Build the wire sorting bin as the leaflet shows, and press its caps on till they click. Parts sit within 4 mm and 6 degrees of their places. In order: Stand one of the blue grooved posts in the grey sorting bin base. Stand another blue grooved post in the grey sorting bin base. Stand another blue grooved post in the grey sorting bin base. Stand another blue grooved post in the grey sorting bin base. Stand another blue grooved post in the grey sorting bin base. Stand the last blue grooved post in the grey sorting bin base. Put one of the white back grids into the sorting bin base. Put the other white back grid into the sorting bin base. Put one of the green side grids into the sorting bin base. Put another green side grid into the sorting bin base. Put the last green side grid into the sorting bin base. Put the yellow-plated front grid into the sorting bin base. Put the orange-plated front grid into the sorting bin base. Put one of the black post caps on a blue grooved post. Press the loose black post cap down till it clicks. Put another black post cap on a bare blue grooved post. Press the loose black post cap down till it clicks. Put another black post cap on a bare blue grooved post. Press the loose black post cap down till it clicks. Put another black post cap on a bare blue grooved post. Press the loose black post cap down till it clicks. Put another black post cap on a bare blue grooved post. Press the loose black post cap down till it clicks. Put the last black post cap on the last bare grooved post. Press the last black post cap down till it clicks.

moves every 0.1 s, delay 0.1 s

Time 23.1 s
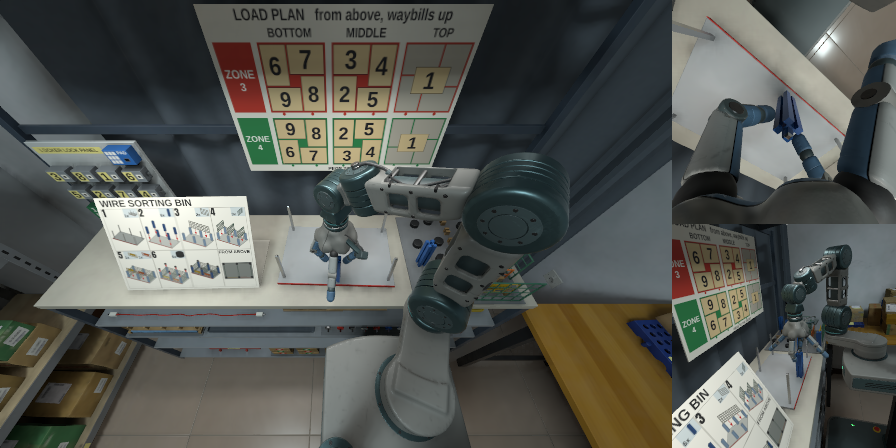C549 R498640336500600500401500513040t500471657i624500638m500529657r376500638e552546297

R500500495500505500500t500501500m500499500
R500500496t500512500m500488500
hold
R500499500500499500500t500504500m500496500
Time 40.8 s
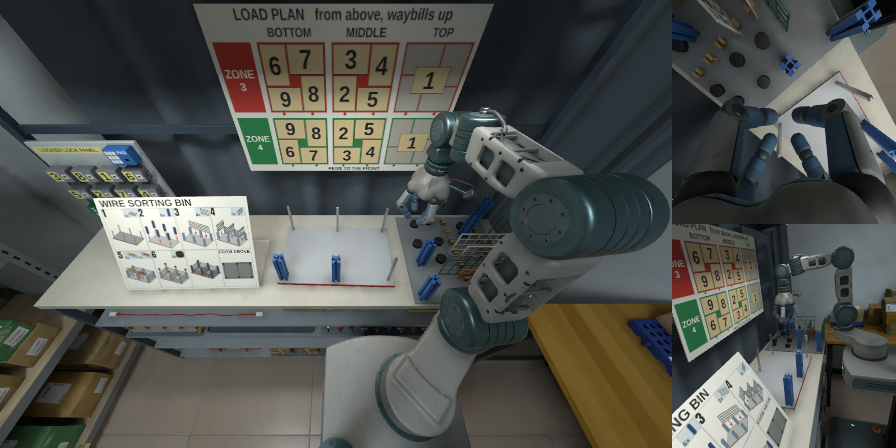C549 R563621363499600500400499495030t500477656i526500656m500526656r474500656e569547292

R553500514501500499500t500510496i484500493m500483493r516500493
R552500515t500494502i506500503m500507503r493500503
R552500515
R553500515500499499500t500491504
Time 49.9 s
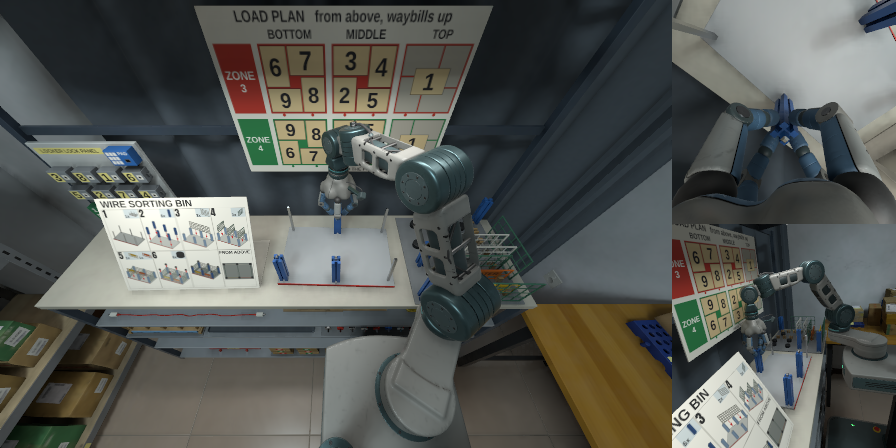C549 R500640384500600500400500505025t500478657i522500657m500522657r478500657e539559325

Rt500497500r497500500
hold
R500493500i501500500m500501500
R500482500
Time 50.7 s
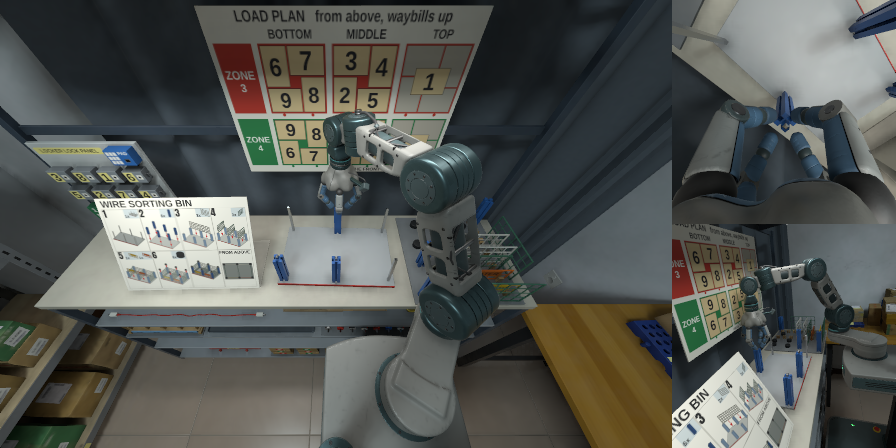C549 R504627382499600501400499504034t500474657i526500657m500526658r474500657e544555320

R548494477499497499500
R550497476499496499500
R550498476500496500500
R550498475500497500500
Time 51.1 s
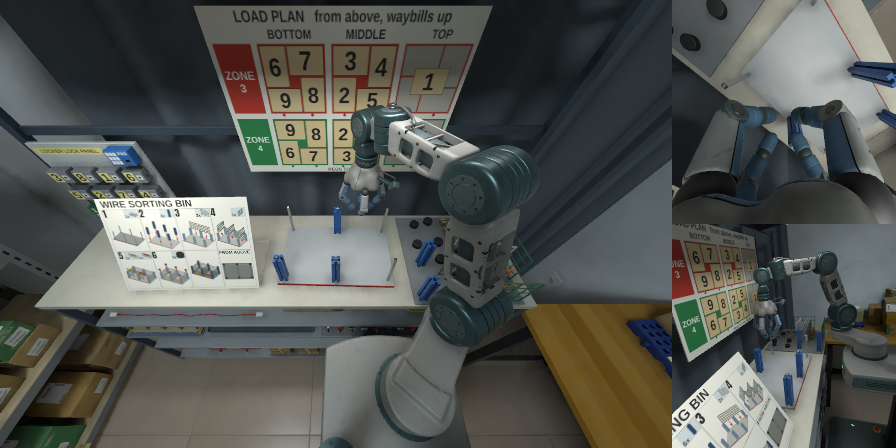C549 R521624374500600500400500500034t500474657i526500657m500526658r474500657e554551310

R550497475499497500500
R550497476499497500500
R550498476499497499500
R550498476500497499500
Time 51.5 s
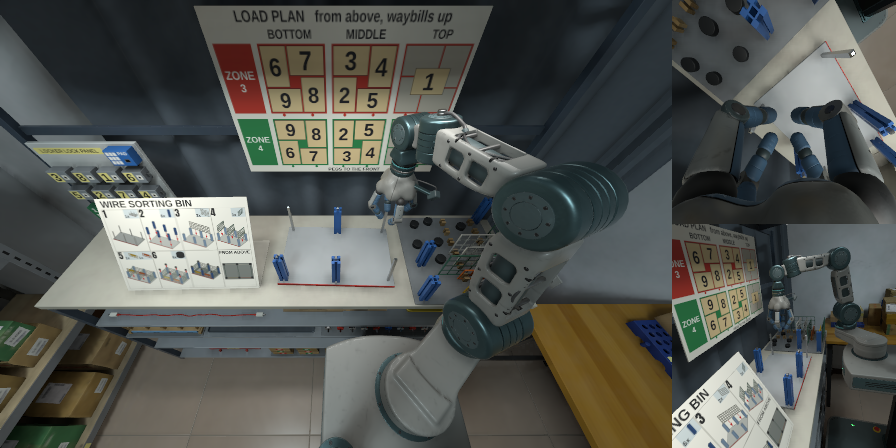C549 R545623362499600500400499494034t500474657i526500657m500526658r474500657e569547292

R549498477500496500500
R548497477499497500500
R541498480499497499500
R531499485
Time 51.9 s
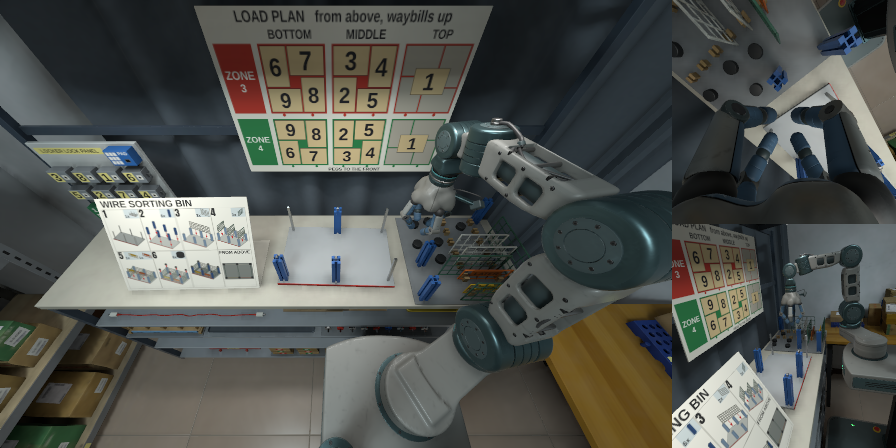C549 R565622352499600500401499489034t500474657i526500657m500526658r474500657e575546280

R518499491
R508499496
R502500500500500500500
hold
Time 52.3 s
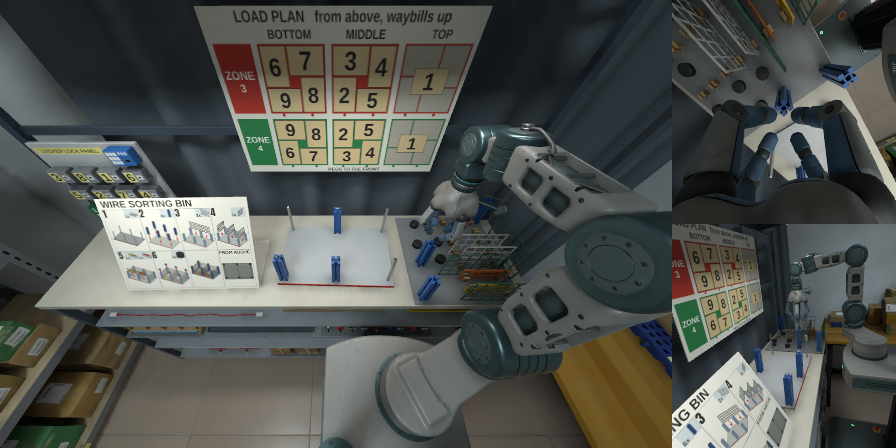C549 R572621348500600500401500488034t500474657i526500657m500526658r474500657e576546277

hold
hold
hold
hold
R500512500
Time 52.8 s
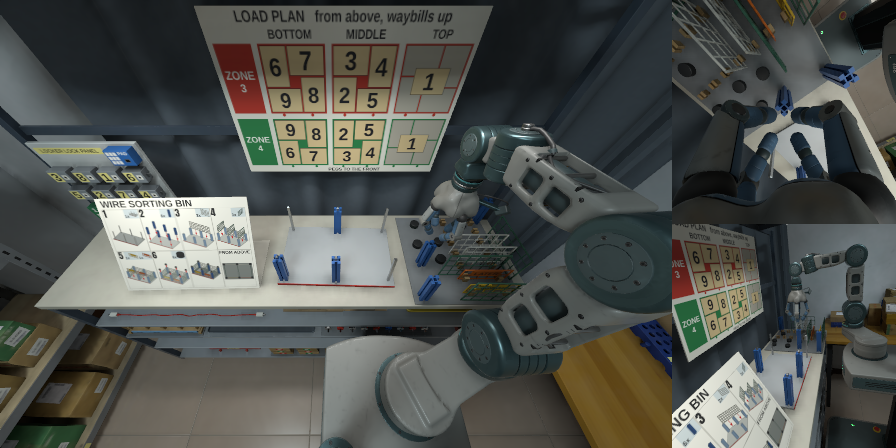C549 R572621348500600500401500488034t500474657i526500657m500526658r474500657e576546277

R499526500500501500500
R499536500
R499539500
R500533499
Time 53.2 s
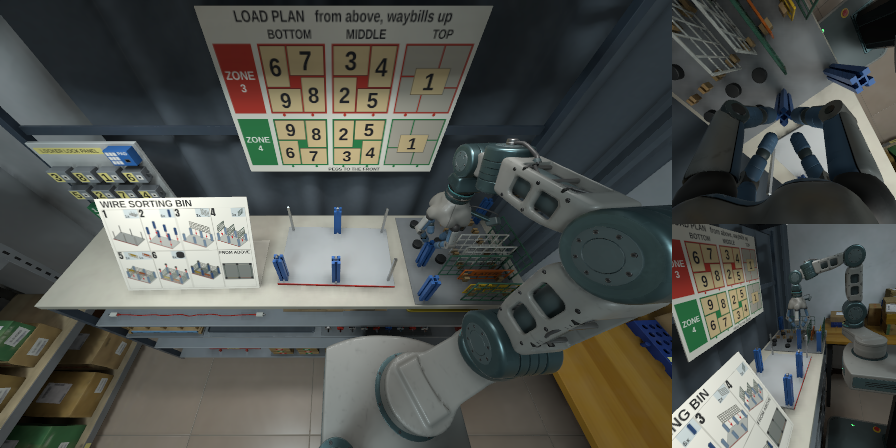C549 R571635348500600500401500489034t500474657i526500657m500526658r474500657e576547280

R500523499t500504500i496500500m500495500r504500500
R500511500500499500500
Rt500504500m500495500
R500500500500499500500t500505500i496500500m500495500r504500500
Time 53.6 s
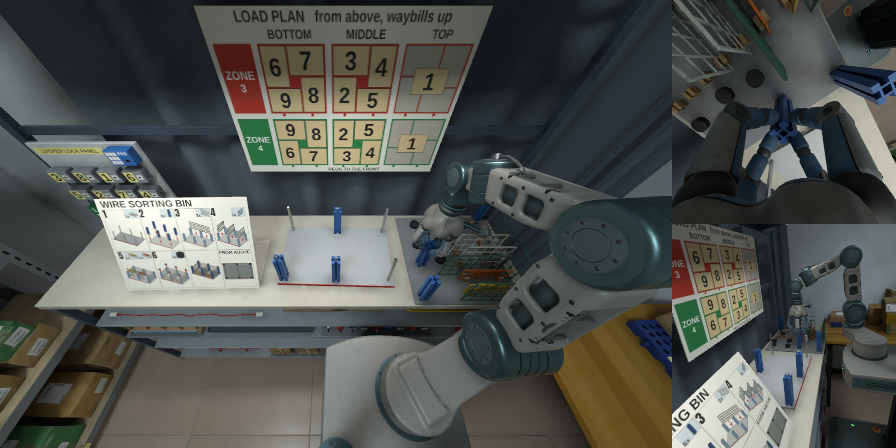C549 R572641348500600500401500488026t500477657i523500657m500523658r477500657e576547282

Ri496500500m500495500r504500500
Rt500499500m500499500
Rt500503498i496500498m500495497r503500498
R500498500t500508496i489500495m500487494r510500495
R500488500t500513494i483500491m500480490r517500491
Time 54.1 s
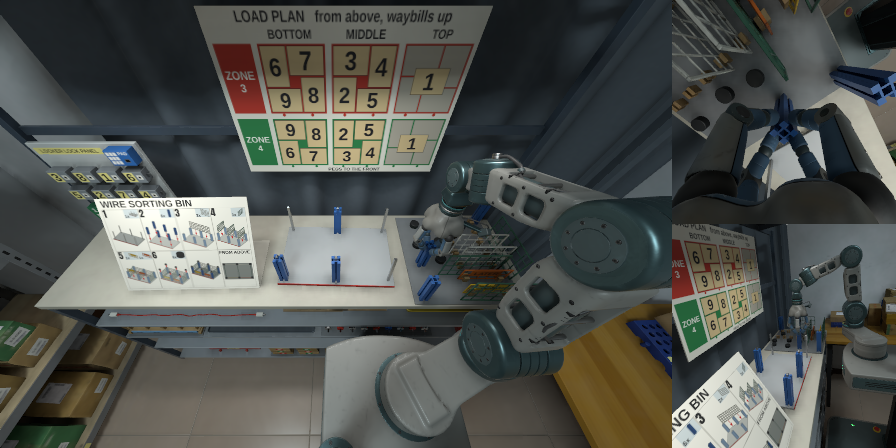C549 R572641348500600500401500487023t500478657i521500658m500521658r479500657e576547282

R499476500t500513494i482500490m500480489r518500490
R495463502
R489455504r517500491
R476458508500501500500m500481490e499500502
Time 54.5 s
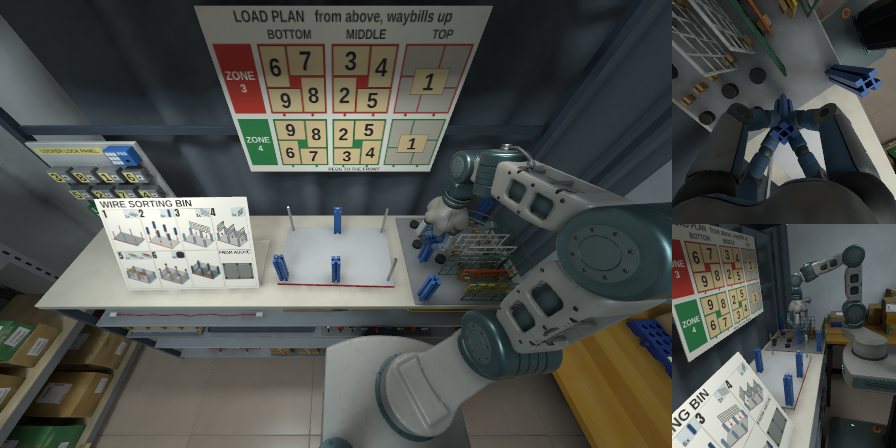C549 R571632348500600500401500487020t500480657i520500657m500519657r481500656e576547279

R463467511500502500500
R454477514
R449484517499502500500
R448487517499502500500
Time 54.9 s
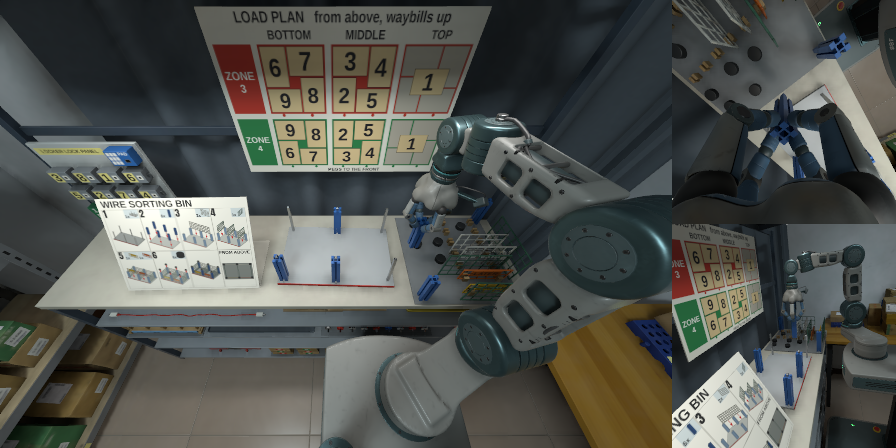C549 R557617353500600501401500489020t500480657i520500657m500519657r481500656e574547283

R449487516500502500500
R449488515500502500500
R449489516500502501500
R449489517501502501500
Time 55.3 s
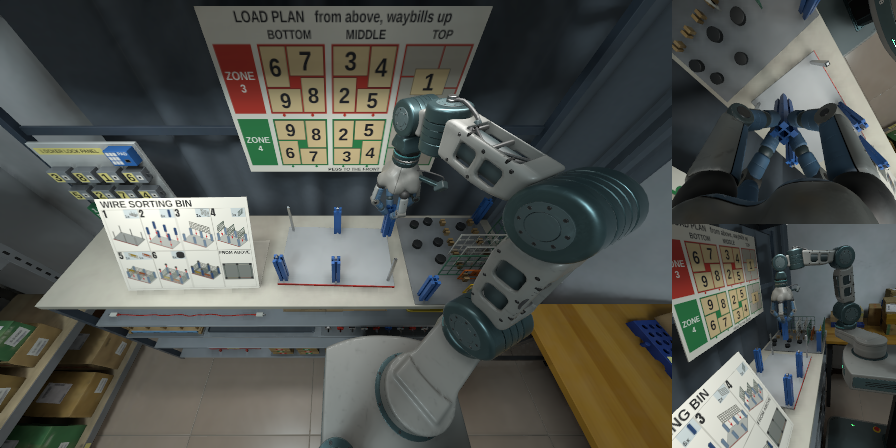C549 R535612360501600500400501492020t500480657i520500657m500519657r481500656e565547295

R449490516501502500500
R448492516500502500500
R447493516500502500500
R448494517500502500500e455502522
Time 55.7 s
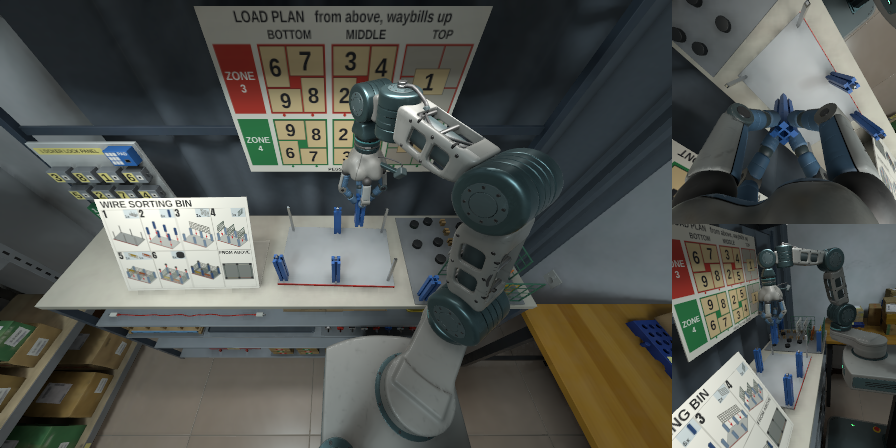C549 R511607368500600500400500496020t500480657i520500657m500519657r481500656e548550310

R448494516500502500500e449499516
R445496515501502500500e447500513
R447497515501502500500e449503515
R449498516501502500500e451508518
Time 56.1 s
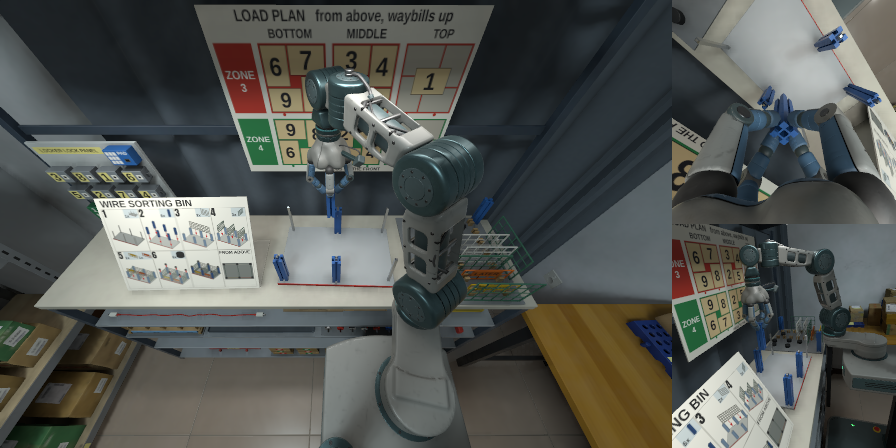C549 R492605374500600499400500499020t500480657i519500657m500519657r481500656e532550316

R448498516501502500500e452513520
R449498515501502500500e454518522
R453498515501502501500
R463499512500502501500
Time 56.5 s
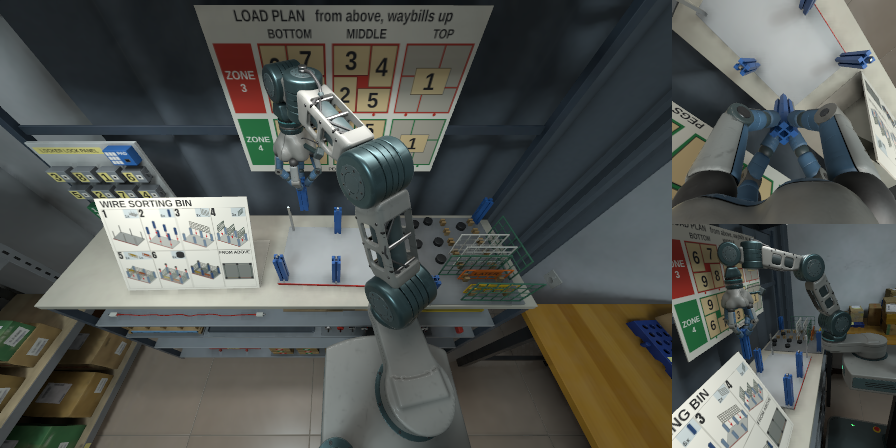C549 R467604382500600500400500502020t500480657i519500657m500519657r481500656e506558327

R473499509
R486499504
R496499501501500500500
hold
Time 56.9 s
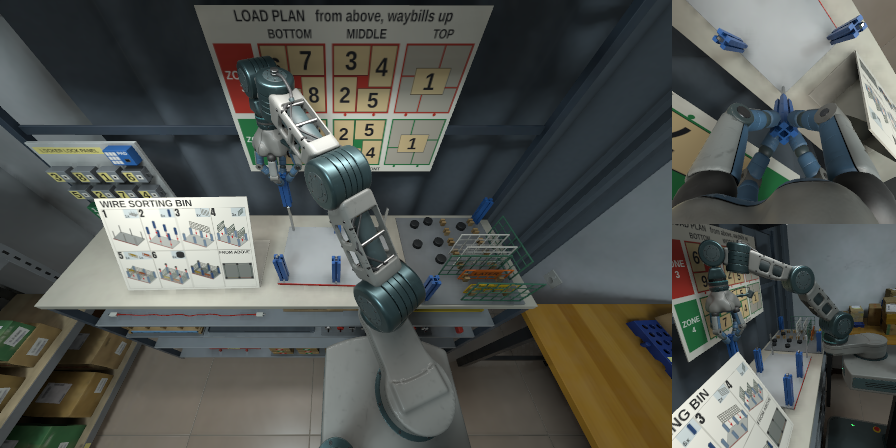C549 R457603385500600499400500504020t500480657i519500657m500519657r481500656e499563331

hold
hold
hold
hold
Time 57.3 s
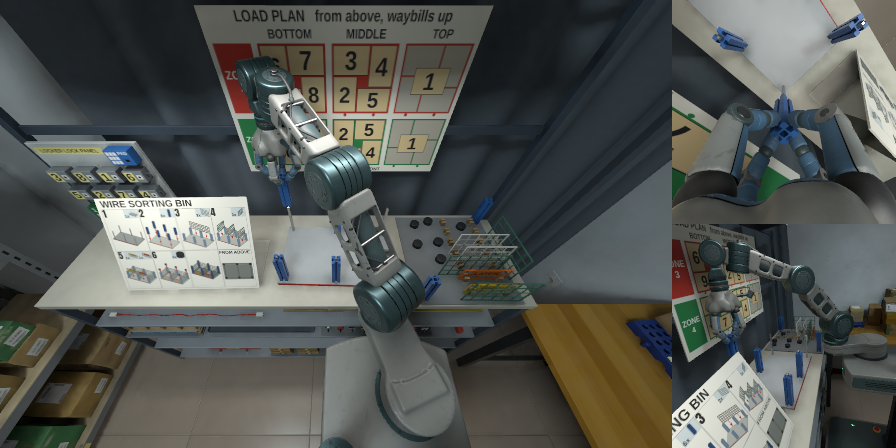C549 R457603385500600500400500504020t500480657i519500657m500519657r481500656e499563331

R500504501
R500509501500501500500
R500511500
R500511499
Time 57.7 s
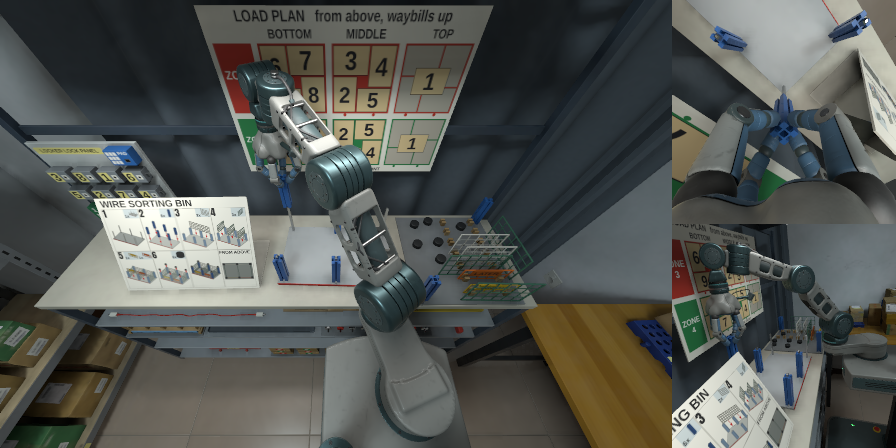C549 R457606385500600500400500505020t500480657i519500657m500519657r481500656e499562331

R500513499
R501515500
R501510500
R500504500
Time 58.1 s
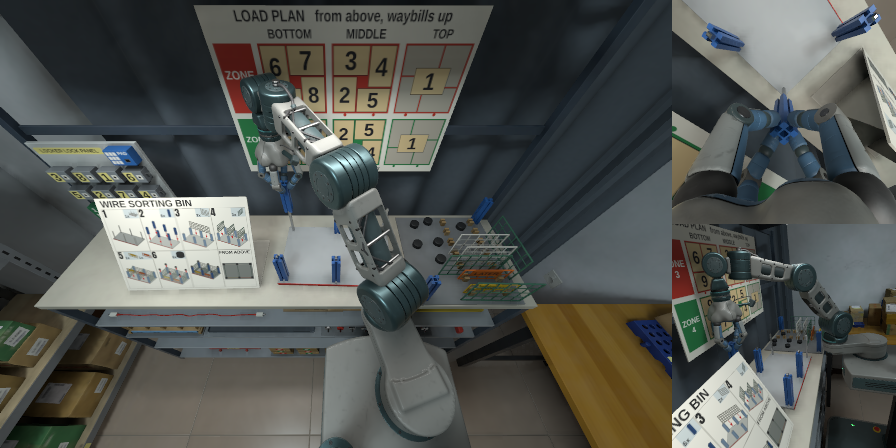C549 R457612385500600500400500505020t500480657i519500657m500519657r481500656e501561330

hold
hold
R501510500
R501522501
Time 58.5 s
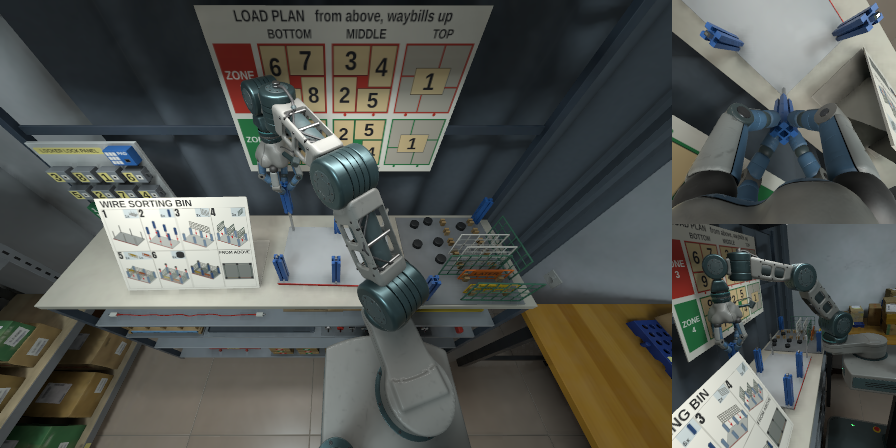C549 R457612385500600500400500505020t500480657i519500657m500519657r481500656e501561330

R501535501
R501543501
R500544499
R500539500
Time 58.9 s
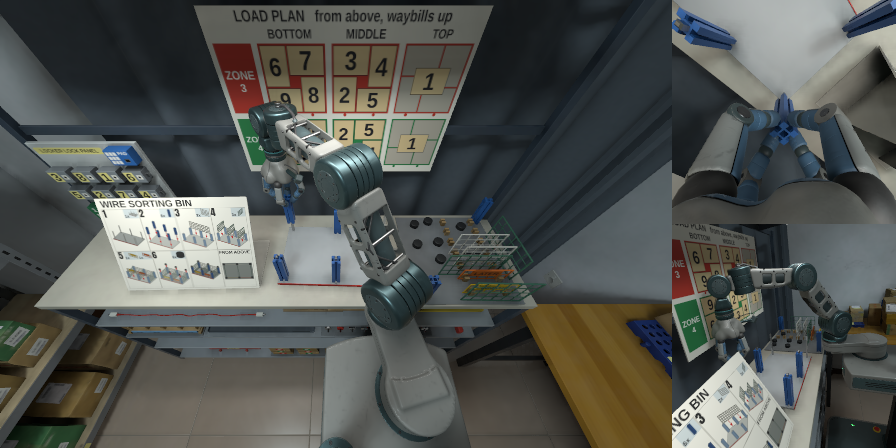C549 R457630386500600500400500505020t500480657i519500656m500519657r481500656e503561330

R500529500
R501519500
R501509500
R500503500
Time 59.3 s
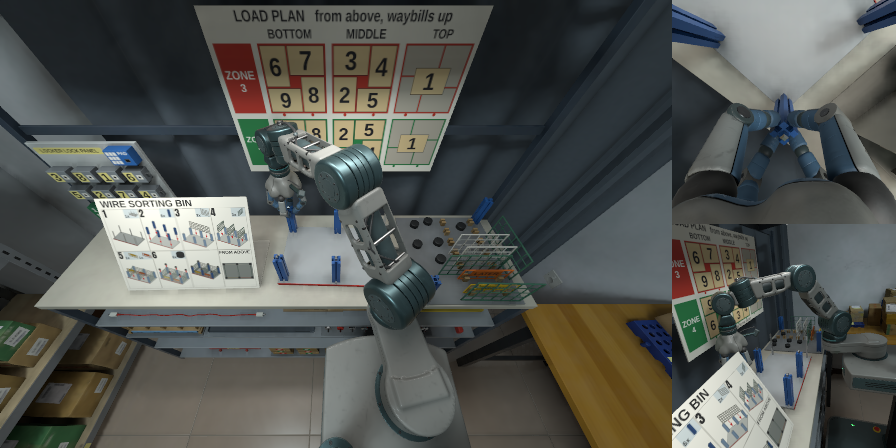C549 R458639386500600500400500504020t500480657i519500656m500519657r481500656e503562331

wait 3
Rt500506497i491500496m500490495r509500496
Rt500499500i501500500m500499500r501500500
Rt500498500i502500500m500502500r498500500
Rt500496500i504500500m500504500r496500500
Rt500495500i505500500m500507500r494500500
Rt500495500i506500500m500507499r494500500
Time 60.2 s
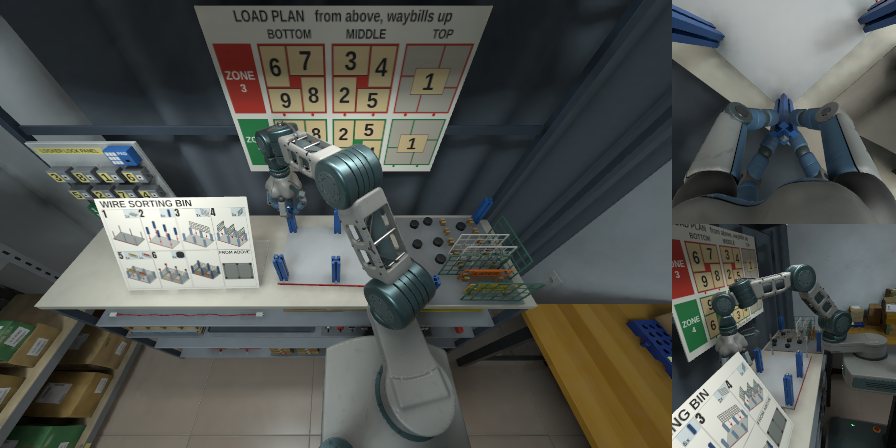C549 R457639386500600500400500505025t500478657i522500657m500521658r478500657e503562331

Ri504500501m500504500r496500501
hold
R500493500
R500482500
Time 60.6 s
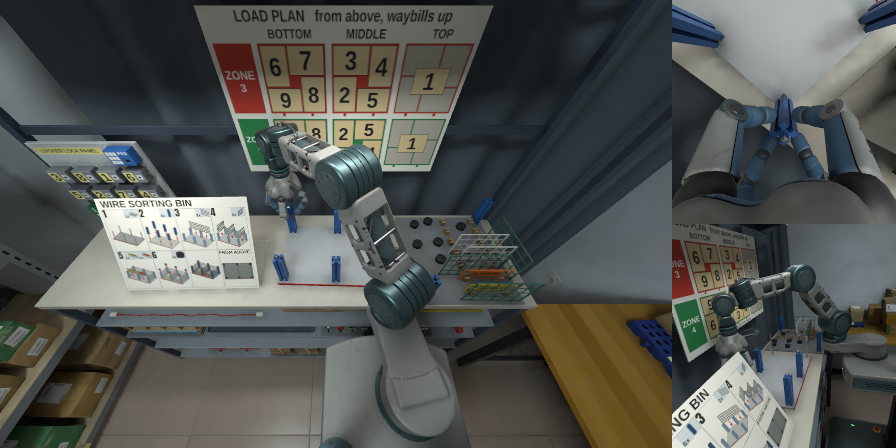C549 R457640386500600500400500505035t500473657i527500657m500527657r473500657e503562331

R500480500t500500501e504500500
R500488500e506505504
Re507508506
Re507510506
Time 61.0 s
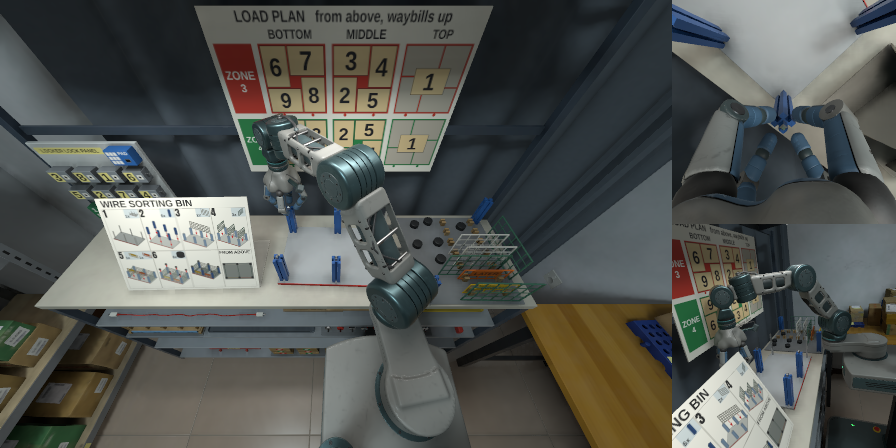C549 R457633386500600500400500505036t500473658i528500658m500527657r473500658e505563331

Re507511506
Re506512506
R505491498500501500500t500501500i498500500m500499500r501500500
R512475493500504500500
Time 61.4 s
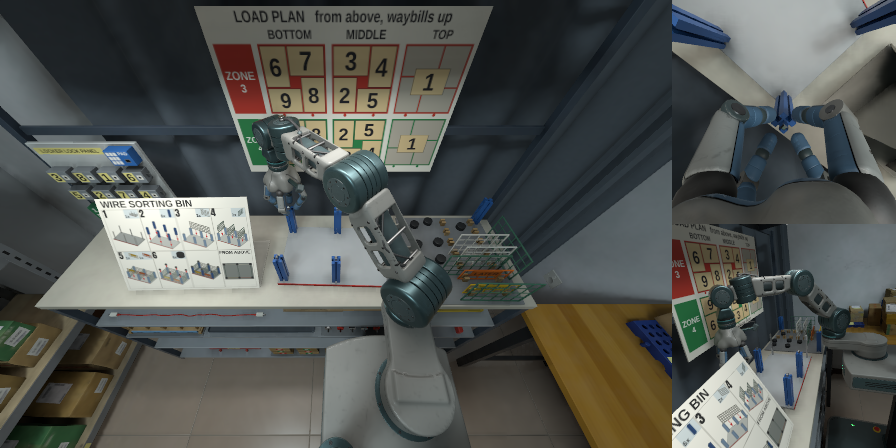C549 R457634386500600500400500505036t500473658i528500658m500527657r473500658e507567333

R524470485500509500500
R538482477500515500500r501500500
R547494473499518500500e548479475
R548498471499519500500e549482474
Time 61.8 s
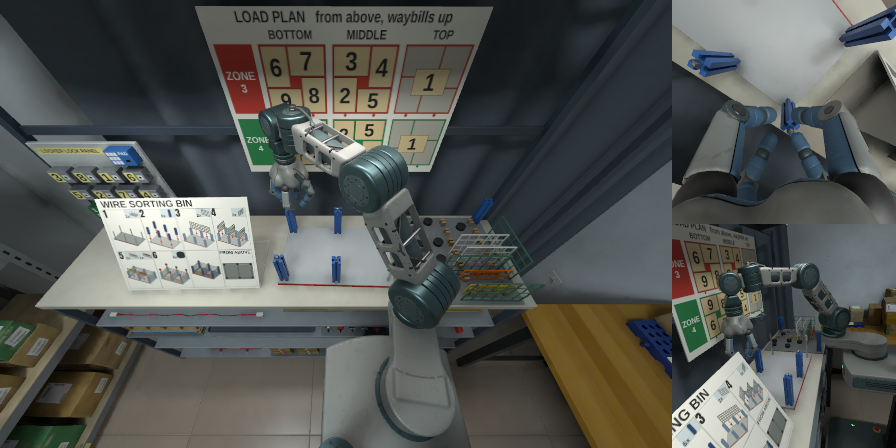C549 R467625380500600501402500517034t500474658i526500658m500527657r474500658e517560327

R548499471499519500500
R548498471499519500500
R548498471499519500500
R548499471499519500500
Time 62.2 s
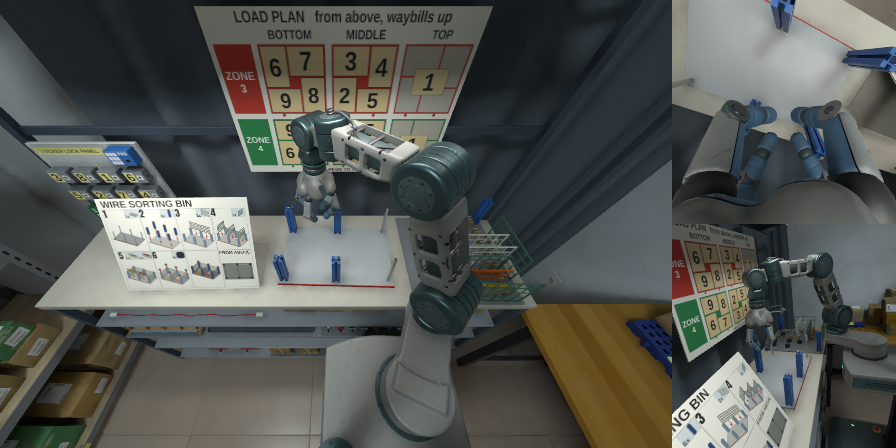C549 R487624367500600501410499544034t500474658i526500658m500526657r474500658e537552315

R548499471499519500500
R548498471499519499500
R548498471499519499500
R548499471499519500500
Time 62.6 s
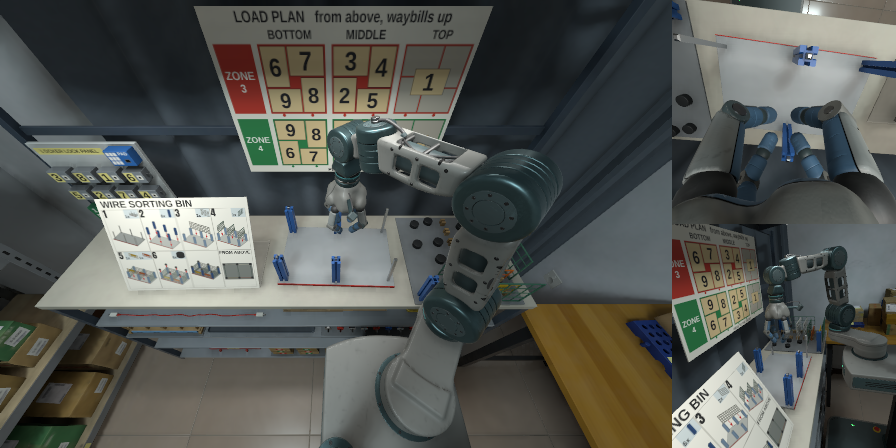C549 R510623353500600501428499570034t500474658i526500658m500526657r474500658e558547297

R548499471499519500500
R548498472499519500500
R547498472499519499500
R547498471499519499500
